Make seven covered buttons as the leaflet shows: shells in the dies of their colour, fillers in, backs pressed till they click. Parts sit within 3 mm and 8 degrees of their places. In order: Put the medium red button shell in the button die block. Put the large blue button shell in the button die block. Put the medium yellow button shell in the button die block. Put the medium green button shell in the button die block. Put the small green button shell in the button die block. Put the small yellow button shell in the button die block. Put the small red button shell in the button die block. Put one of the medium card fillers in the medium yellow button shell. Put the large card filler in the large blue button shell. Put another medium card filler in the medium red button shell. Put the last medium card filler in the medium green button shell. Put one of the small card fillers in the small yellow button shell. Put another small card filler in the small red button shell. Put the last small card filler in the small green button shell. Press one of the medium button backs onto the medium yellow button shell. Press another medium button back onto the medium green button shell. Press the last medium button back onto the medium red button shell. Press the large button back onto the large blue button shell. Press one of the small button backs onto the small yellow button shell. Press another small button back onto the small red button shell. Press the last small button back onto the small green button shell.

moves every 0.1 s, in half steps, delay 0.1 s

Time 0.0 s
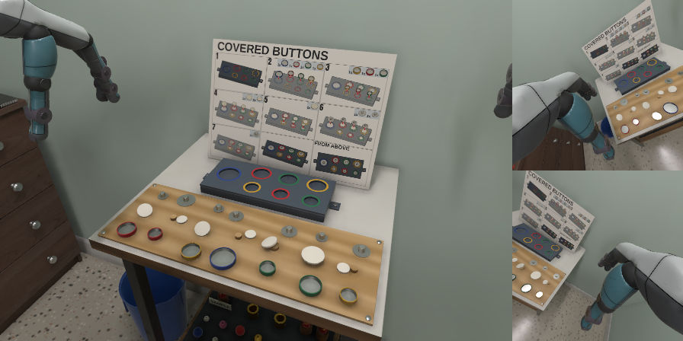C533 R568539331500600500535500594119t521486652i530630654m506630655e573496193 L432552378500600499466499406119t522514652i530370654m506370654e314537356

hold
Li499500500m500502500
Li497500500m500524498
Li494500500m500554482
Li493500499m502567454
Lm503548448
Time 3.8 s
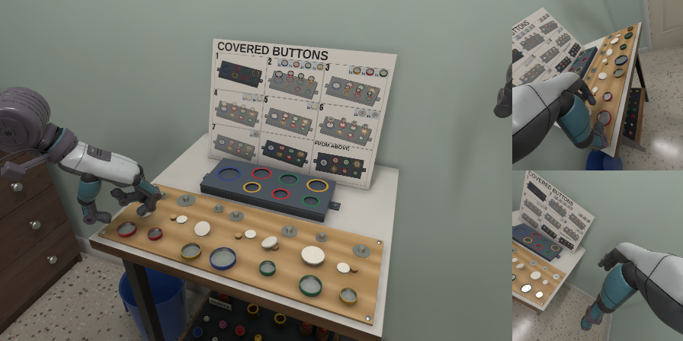C533 R568539331500600500535500594119t521486652i530630654m506630655e573496193 L435613385500600500405500470028t524475634i525409635m508445593e300568348

hold
L499502497
L497514497
L497524497
L496528498
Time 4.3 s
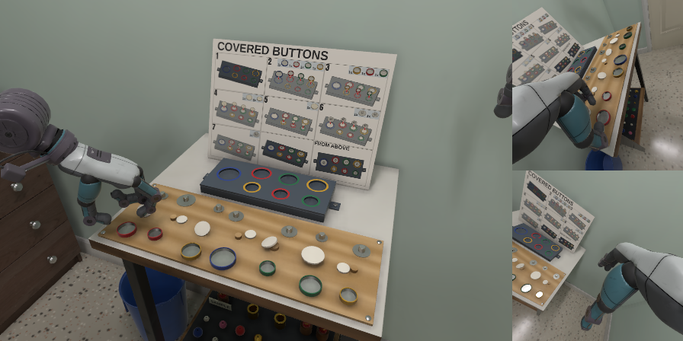C533 R568539331500600500535500594119t521486652i530630654m506630655e573496193 L434615384500600500405500470028t524475634i525409635m508445593e300569347

L498522499
L500514500
L500508500
L500504500
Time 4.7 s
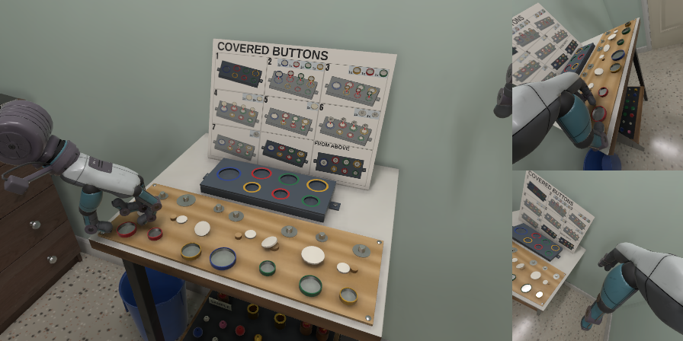C533 R568539331500600500535500594119t521486652i530630654m506630655e573496193 L434619384500600500405500470028t524475634i525409635m508445593e299570347

hold
hold
hold
L500502500
L500506500
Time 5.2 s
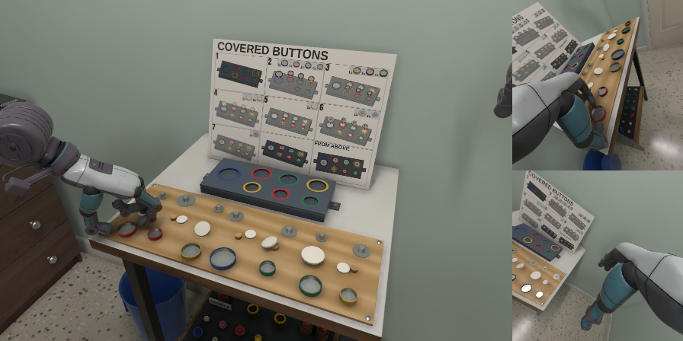C533 R568539331500600500535500594119t521486652i530630654m506630655e573496193 L434619384500600500405500470028t524475634i525409635m508445593e299570347

L500508500
L500510500
L500510500
L500510500
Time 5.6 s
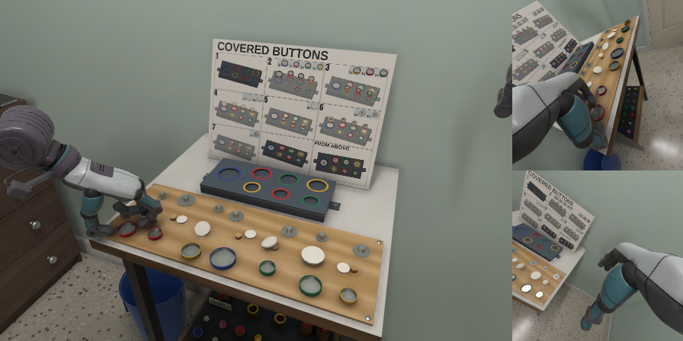C533 R568539331500600500535500594119t521486652i530630654m506630655e573496193 L434621384500600500405500470027t524475634i525409635m508445593e299571347

L500500500
L500498500
hold
hold
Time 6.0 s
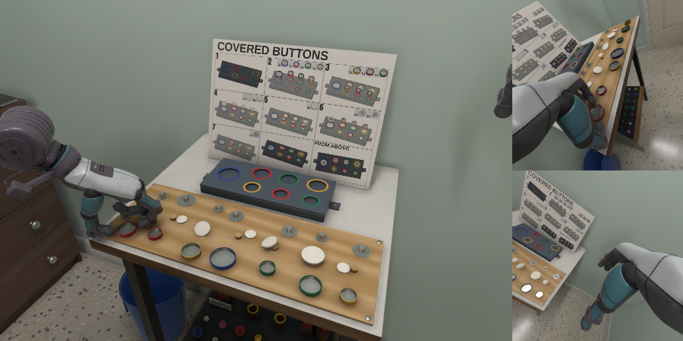C533 R568539331500600500535500594119t521486652i530630654m506630655e573496193 L434621384500600500405500470028t524475634i525409635m508445593e299571347

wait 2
L501496503t500496500i500503500
L501494503500500496500t500494500i500505500
L499492502501500494500
L498496499502500494500i500505500
